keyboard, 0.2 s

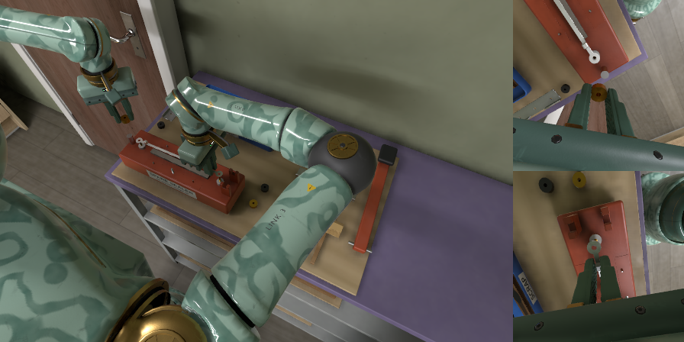R -102 618 395, 5 100 -3, -45 0 -89, 7. L -317 575 515, 0 100 -1, -95 0 -31, 20. Base. Camera 739, 1 85 53, 100 -1 0

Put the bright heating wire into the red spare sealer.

R> f5 w1 x7 L> x20
